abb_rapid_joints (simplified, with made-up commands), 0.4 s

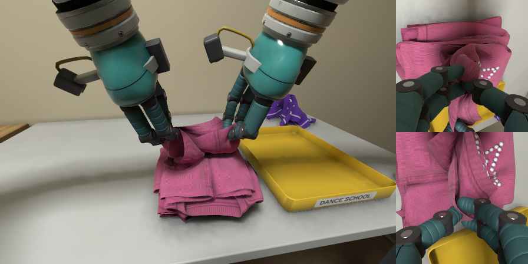R joints 80 60 -69 126 65 -75 94, 440 -112 151, 38 16 -91, 92 -17 35, 0, tips 0 -7 145, 12 3 146, -12 6 147. L joints 81 44 -68 117 -120 76 86, 449 0 154, 39 -27 -88, 91 -4 42, 0, tips 0 9 145, 12 -5 146, -12 -3 147. Torso joints 482. Base. Head -9 26. Camera 199 -14 269, 89 -13 -44, -15 -99 0
T_ROB_R: MoveAbsJ [79.5,60.4,-69.1,125.7,64.7,-75.2,93.6], v10, fine, tool0;
T_ROB_R: g_MoveTo 0.0;
T_ROB_R: Set_thumb [0.0,-7.1,145.4];
T_ROB_R: Set_index [11.5,3.1,146.0];
T_ROB_R: Set_middle [-11.5,6.3,147.1];
T_ROB_L: MoveAbsJ [81.2,43.5,-67.8,117.2,-120.2,76.2,85.7], v10, fine, tool0;
T_ROB_L: g_MoveTo 0.0;
T_ROB_L: Set_thumb [0.0,8.5,144.8];
T_ROB_L: Set_index [11.5,-5.1,145.8];
T_ROB_L: Set_middle [-11.5,-2.7,147.0];
Set_torso [482.4];
Set_base [0.0,0.0,0.0];
Set_head [-8.5,25.9];

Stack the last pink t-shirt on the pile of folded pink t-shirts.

T_ROB_R: MoveAbsJ [79.1,60.2,-69.5,126.1,63.7,-75.2,94.0], v20, fine, tool0;
T_ROB_R: Set_thumb [0.0,7.2,138.2];
T_ROB_R: Set_index [11.5,-6.2,141.9];
T_ROB_R: Set_middle [-11.5,-6.0,141.6];
T_ROB_L: MoveAbsJ [80.5,43.4,-68.3,117.8,-122.1,75.9,86.4], v20, fine, tool0;
T_ROB_L: Set_thumb [0.0,-3.9,138.6];
T_ROB_L: Set_index [11.5,4.1,141.6];
T_ROB_L: Set_middle [-11.5,9.7,140.8];
